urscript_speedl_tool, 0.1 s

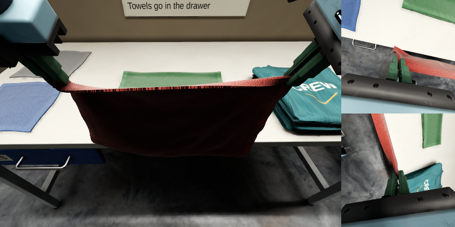R 215 155 239, -1 94 33, -1 -33 94, 5. L -195 155 235, -1 94 34, 100 1 1, 5. Base. Head 0 46. Camera 1217, 0 72 70, 100 0 0

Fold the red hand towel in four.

speedl(in_tool([0.003, -0.065, 0.029, 0.14, 0.00, 0.00]), a=5) # right
rq_move(239) # right
speedl(in_tool([-0.069, 0.002, 0.026, 0.00, -0.08, 0.00]), a=5) # left
rq_move(239) # left
set_base([0.000, 0.000, 0.00])
set_head([0.00, 0.00])
